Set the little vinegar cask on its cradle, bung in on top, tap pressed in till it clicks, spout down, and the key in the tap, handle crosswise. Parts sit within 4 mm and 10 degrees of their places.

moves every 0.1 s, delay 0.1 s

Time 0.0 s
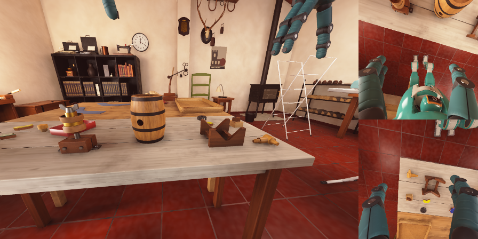C517 R572479331500600501405501469126t500425646i512574647m488574647e616421270 L454471303500600500595500532126t500575645i512426647m488426647e395426261

hold
R500496500e498494498 L500496500e499503503
R500488499501500500500e495481494 L500488499501500500500e499505507
R500479499e493470492 L500479499e501501507
R501474499501500500500e492466492 L501473499501500500500e503495506
R501472500e492466492 L501472499e505492505
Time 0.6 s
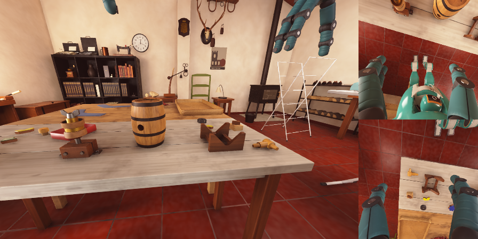C517 R573478329500600502405501469126t500425646i512574647m488574647e613417266 L455469302500600501595499532126t500575645i512426647m488426647e395433263

R501475500e493468494 L500476500e505490502
R500481500e493469496 L499481501e505490500
R500489501499500500500e491469499 L500489501e504493499
R500498501e490477502 L500499502499500500500e503501501
R500503501499500500500e494490502 L499504502
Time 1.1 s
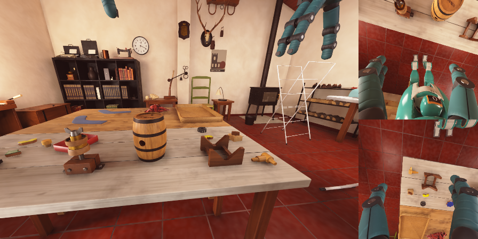C517 R573481328501600501405501468126t500425646i512574647m488574647e610415263 L455473301500600501595499532126t500575645i512426647m488426647e398442261

L499504501499500500500
hold
R500498500
hold
B504502508
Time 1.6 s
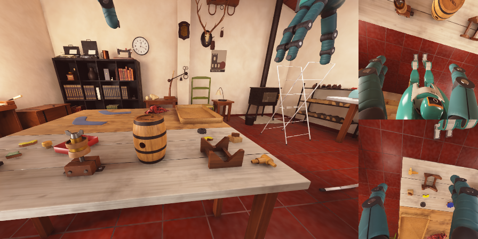C517 R573483328500600500405501468126t500425646i512574647m488574647e608413263 L455475301500600500595500532126t500575645i512426647m488426647e398444262

B511504522
B519508538
B526511552
B530514562
B533515567
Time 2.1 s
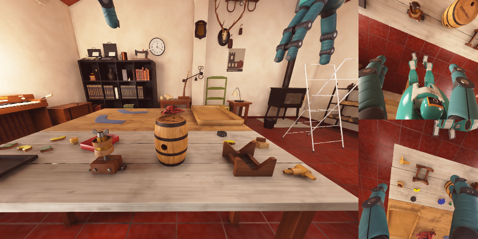C517 R573483328500600500405500468126t500425646i512574647m488574647e608413263 L455475301500600500595500532126t500575645i512426647m488426647e398443261

L500499499 B533516569
B531515565
B528513557
B522510545
B514506531
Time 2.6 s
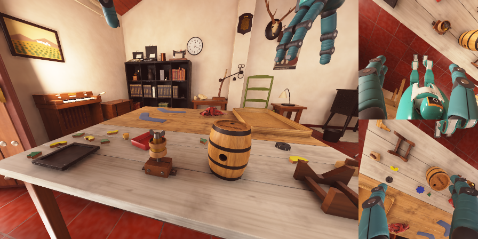C517 R573483328501600500405501468126t500425646i512574647m488574647e610413260 L455475301501600500595500532126t500575645i512426647m488426647e400443262

B507502515
B505500510
B511500519
B521500536
B530500551
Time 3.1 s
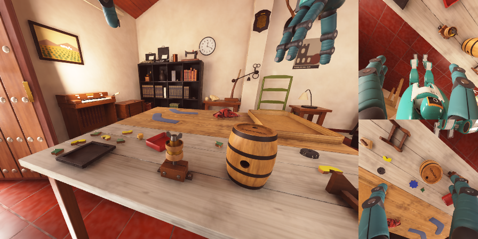C517 R573483328500600501405500468126t500425646i512574647m488574647e609414262 L455475301500600500595500532126t500575645i512426647m488426647e398444263

B536501562
B540501568
B540501568
B537501564
B531501555
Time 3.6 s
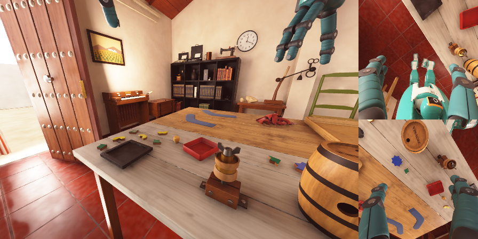C517 R573483328500600500405501468126t500425646i512574647m488574647e610413259 L455475301500600500595500532126t500575645i512426647m488426647e400443262

B524500542
B515500527
hold
hold
R501500498t500501500i500499500m500499500 B500500500
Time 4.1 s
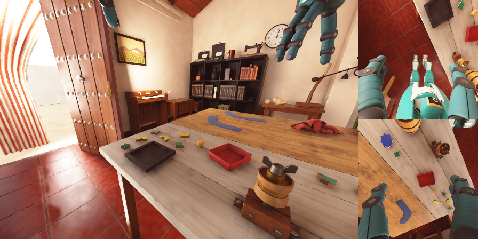C517 R573483328501600500405501468126t500425646i512574647m488574647e608413263 L455475301501600499595500532126t500575645i512426647m488426647e398443261

R498505503502499504500t500509500i500491500m500491500e513511501
R495512508505498509500t500512500i500488500m500488500
R493517511507496513500t500511500i500489500m500489500
R491520511508496514500t500508499i500490499m500490499
R489523513509496515500t500507500i500489500m500489500
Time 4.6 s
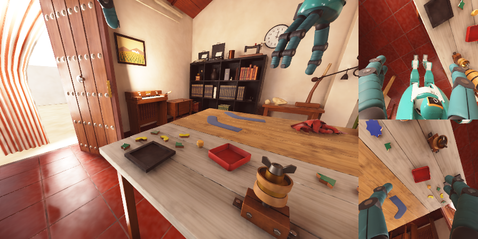C517 R571489332486599508407490464107t500437646i512561647m488561647e616420263 L455475301500600500595500532126t500575645i512426647m488426647e398444262

R487525515509495516500t500506500i500489500m500489500
R485527518509495516500t500506500i500488500m500488500
R482530520509495515500t500507500i500489500m500489500
R479533523508495514500t500508500i500489500m500489500
R476536526507495512500t500508500i500488500m500488500
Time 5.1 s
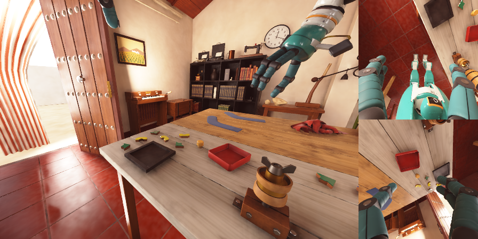C517 R560505343455587521418470451078t500448646i512543647m488543647e627440269 L455475301500600500595500532126t500575645i512426647m488426647e398444262

R474538528506495509500t500509500i500488500m500488500e508572528
R473537529504496506500t500509500i500490500m500490500e496568530 Le500502501
R471535528502497501500t500509500i500495500m500495500e484559534
R470536527500498497500t500510500i500497500m500497500
R470538526498499492500t500503500
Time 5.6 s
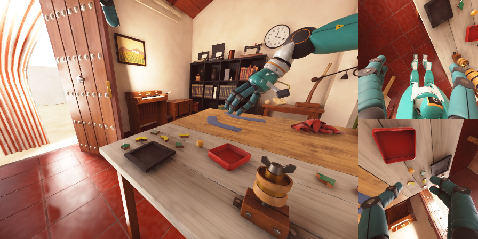C517 R545525358447582522424466444053t500461646i512531647m488531647e622475287 L455475301500600500595500532126t500575645i512426647m488426647e398444262

R471536526496499488500t500508498i500492498m500492498
R474533523495500485500t500504500i500499500m500499500
R477530520494500483500t500505500
R480526517494501482500t500508499i500496499m500496499
R482524515493501482500t500502500i500502500m500502500
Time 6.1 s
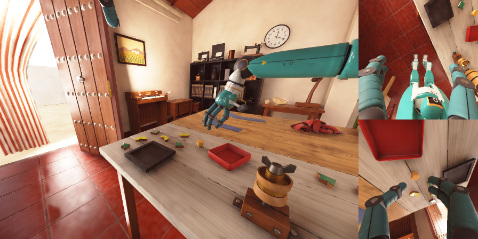C517 R533541370468594513419480446044t500468645i512529647m488529647e603486303 L455475301500600500595500532126t500575645i512426647m488426647e398444262

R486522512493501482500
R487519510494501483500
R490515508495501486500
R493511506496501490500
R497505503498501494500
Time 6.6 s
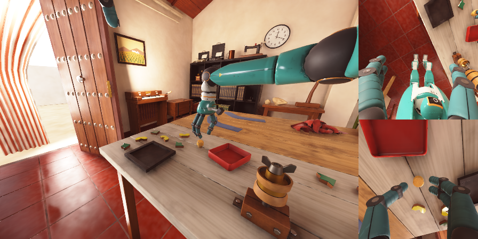C517 R527552375497600501414498449043t500470645i512530646m488530646e576488314 L455475301500600500595500532126t500575645i512426647m488426647e398444262

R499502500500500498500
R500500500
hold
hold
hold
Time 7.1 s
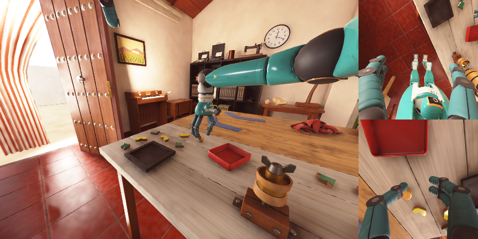C517 R527553375500600500414500449043t500470645i512530646m488530646e571488315 L455475301500600500595500532126t500575645i512426647m488426647e398444262

R499496506
R499493511
R498495512500499500500
R499499509500498499500
R499499505
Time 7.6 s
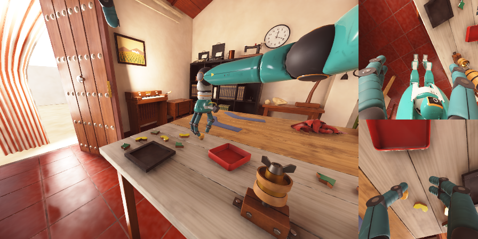C517 R526551380500600500415500448043t500470645i512530646m488530646e565486316 L455475301500600500595500532126t500575645i512426647m488426647e398444262

R500500502500499500500
hold
R500500500
R501499499
R509494496
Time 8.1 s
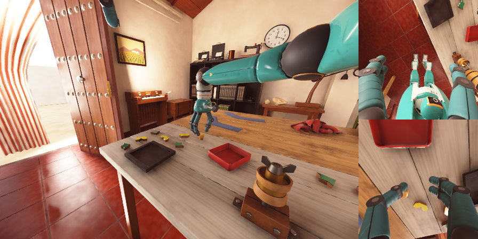C517 R526550380500600500415500447043t500470645i512530646m488530646e565486316 L455475301500600500595500532126t500575645i512426647m488426647e398444262

R518489492
R527484487499501500500
R530481484
R526482486499500500500
R518488490
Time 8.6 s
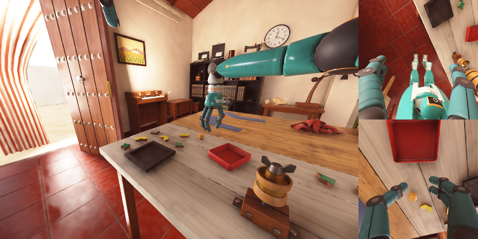C517 R538543374500600500415500448043t500470645i512530646m488530646e579483314 L455475301500600500595500532126t500575645i512426647m488426647e398444262

R509494495
R504499498
R500500500499500500500
R500500500
B501501500
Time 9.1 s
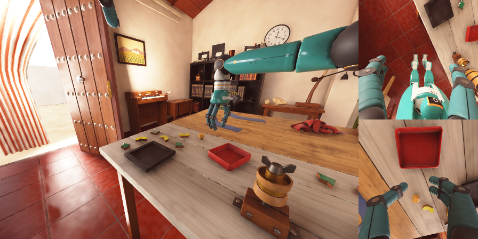C517 R541541372500600499415500447043t500470645i512530646m488530646e586482312 L455475301500600500595500532126t500575645i512426647m488426647e398444262

B507505500
B519512500
B531521500
B538526500
B540527500
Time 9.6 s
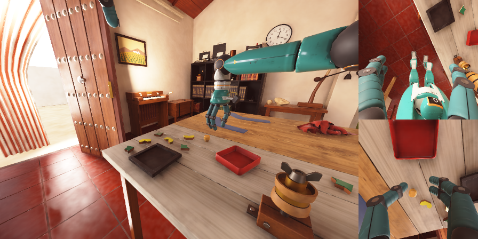C517 R541541372500600499415499447043t500470645i512530646m488530646e587482311 L455475301500600500595500532126t500575645i512426647m488426647e400444261

B536524500
B526518500
B513509500
hold
hold
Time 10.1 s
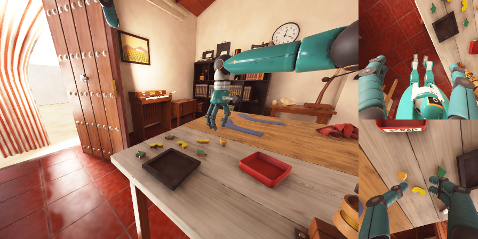C517 R542541372501600498415500447043t500470645i512530646m488530646e586482312 L455475301501600499595499532126t500575645i512426647m488426647e399444261

hold
hold
hold
hold
hold
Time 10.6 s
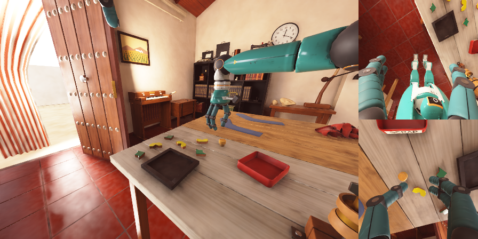C517 R541541372500600499415500447043t500470645i512530646m488530646e586482312 L455475301500600500595500532126t500575645i512426647m488426647e398444262

hold
hold
R508504506499501499500
R516509511498502499500
R522514515498503500500
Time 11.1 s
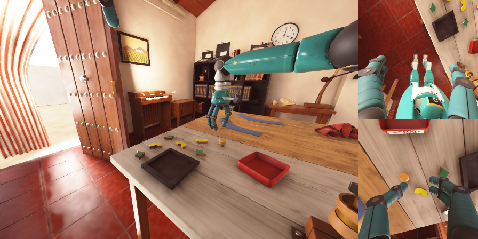C517 R545543375501600497414499449043t500470645i512530646m488530646e584482313 L455475301500600500595500532126t500575645i512426647m488426647e398444262

R524518516500505500500
R518519511502506500500
R509516506504505500500
R503509503
hold
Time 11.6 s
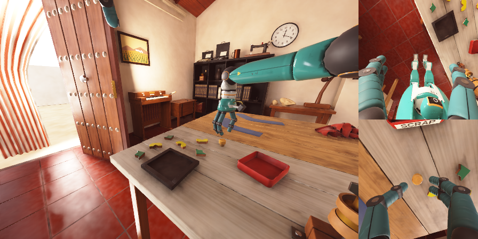C517 R552551380500600499410500456043t500470645i512530646m488530646e583485313 L455475301500600500595500532126t500575645i512426647m488426647e398444262

hold
hold
R500509503
R499517505501500501500
R499519504
R499515503
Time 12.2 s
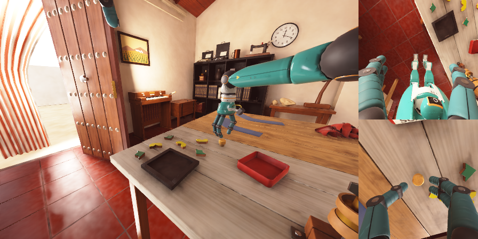C517 R552556381500600500410500456043t500470645i512530646m488530646e581488313 L455475301500600500595500532126t500575645i512426647m488426647e398444262

R500512502
R500512501t500504500i500496500m500496500
R500512500t500505500i500495500m500495500
R500511500
R500507500t500505500i500495500m500495500
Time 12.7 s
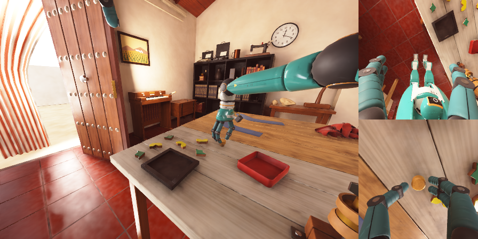C517 R552562382500600500410500456038t500472645i512528646m488528646e579490313 L455475301500600500595500532126t500575645i512426647m488426647e398444262

Rt500505500i500495500m500495500
hold
Rt500505500i500495500m500495500
Rt500502500i500495500m500495500
Rt500501500i500499500m500499500
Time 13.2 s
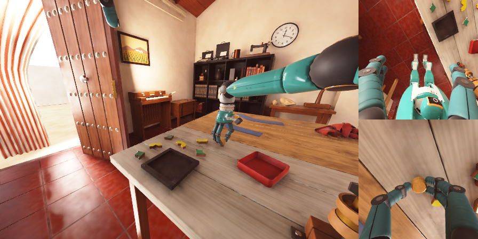C517 R552563382500600501410500456026t500478646i512521647m488521647e578491313 L455475301500600500595500532126t500575645i512426647m488426647e398444262

Rt500513495i500491497m500491497
Rt500525488i500483493m500483493 Lt500505498i500495498m500495498
Rt500533482i500475489m500475489 Lt500514492i500486493m500486493
Rt500531483 Lt500522484i500477486m500477486
Rt500530484m500474489 Lt500522482i500477484m500477484
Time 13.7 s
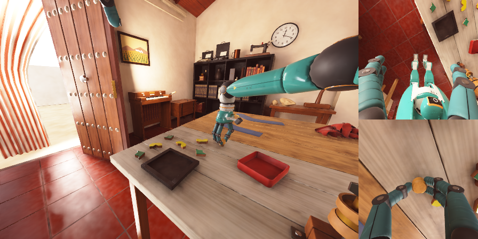C517 R552563382500600501410500456021t500481644i512519646m488520646e578491313 L455475301500600500595500532126t500583641i512418643m488418643e398444262

Li500483487m500483487
Li500491493m500491493
hold
hold
R500488500 Lt500496504i500505503m500505503
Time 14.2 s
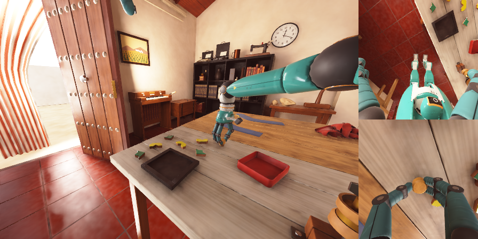C517 R552563382500600501410500456021t500481644i512519646m488520646e578491313 L455475301500600500595500532126t500601626i512398629m488398629e398444262

R499475499 Lt500488510i500513508m500513508
R494467496 Lt500488510
R488465489500498499500 Lt500488510i500512508m500512508
R481462482501497499500 Lt500498501i500501500m500501500
R475461475501497500500 Lt500487507i500511506m500511506
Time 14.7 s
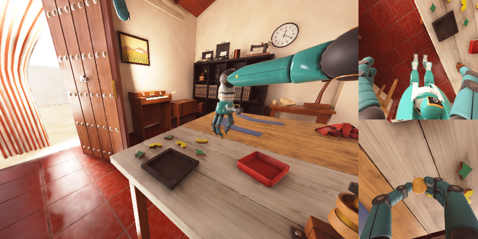C517 R549551380500600501411501454021t500481644i512519646m488520646e583485313 L455475301500600500595500532126t500590636i512410636m488410636e398444262

R473463472500498500500 Lt500497502i500504502m500504502
R474466473499498500500 Lt500485507i500513506m500513506
R479474478499498500500 Lt500503499i500499500m500499500
R485481484 Lt500496502i500504502m500504502
R492490492 Lt500487505i500510504m500510504
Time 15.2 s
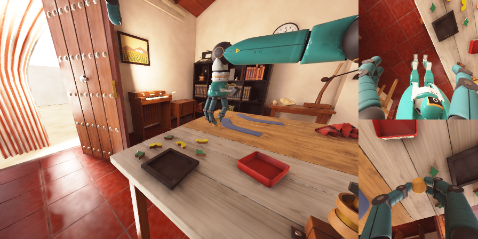C517 R536532366501600503413502450021t500481644i512519646m488520646e589478312 L455475301500600500595500532126t500579642i512420642m488420642e398444262

Lt500504498i500497499m500497499
hold
hold
B499500500
Lt500502499 B495497498
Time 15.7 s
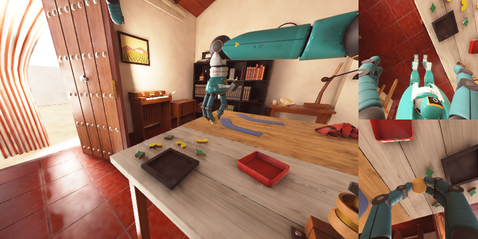C517 R534529364501600502413502450021t500481644i512519646m488520646e588477312 L455475301500600500595500532126t500584640i512416641m488416641e398444262

B488492494
B480486490
B472480487
B464475483
Rt500529485m500473488 B458472480
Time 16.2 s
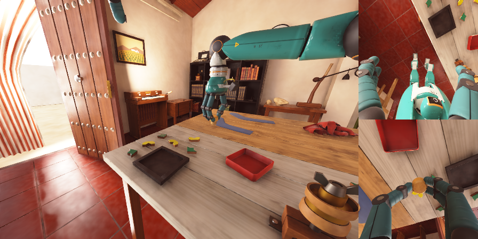C517 R534529364501600502413502450021t500481644i512519646m488520646e592477310 L455475301501600500595500532126t500586639i512416640m488416640e401444261

B453469478
B450467477
B448466476
B448466476
B450466476
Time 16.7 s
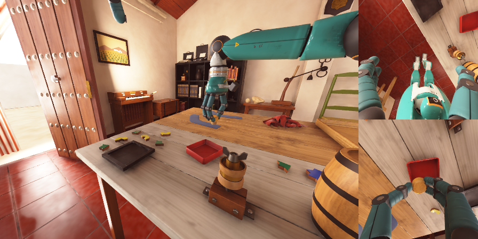C517 R534530364501600502413502450021t500481644i512519646m488520646e588477312 L455475301500600500595500532126t500586639i512416640m488416640e398444262

B452468477
B456471479
B462474482
B468478485
B476484489
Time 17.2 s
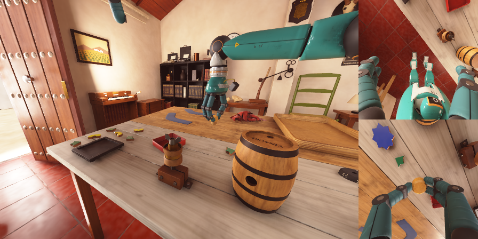C517 R534529364501600502413502450021t500481644i512519646m488520646e590477311 L455475301500600500595500532126t500586639i512416640m488416640e399444262

B484489492
B492495496
B497497498
B496495498
B492490495
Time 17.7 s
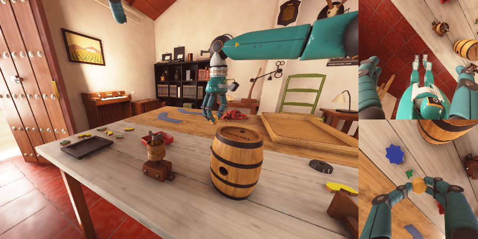C517 R534529364501600502413502450021t500481644i512519646m488520646e588477312 L455475301500600500595500532126t500586639i512416640m488416640e398444262

B487485492
B483480489
R501500499 B479476488
B476473486
B473470484
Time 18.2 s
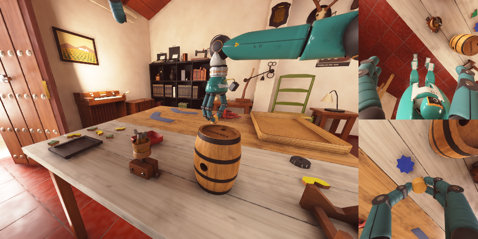C517 R534530364501600502413502450021t500481644i512519646m488520646e591477311 L455475301501600500595500532126t500586639i512416640m488416640e400444262

B471468482
B470466482
B469464481
B467463480
B467464480
